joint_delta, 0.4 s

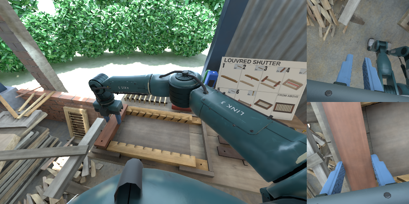R joints 86 -14 -100 52 -86 81 -95, 475 129 55, -4 1 -100, -33 -94 0, 50. L joints 117 100 -96 134 -79 108 -144, 260 386 204, 0 0 -100, 0 -100 0, 20. Torso joints 411. Base. Head -9 43. Camera 111 -12 494, 72 -11 -68, -15 -99 0

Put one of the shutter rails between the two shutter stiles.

R489500483512480478516490 B500500500
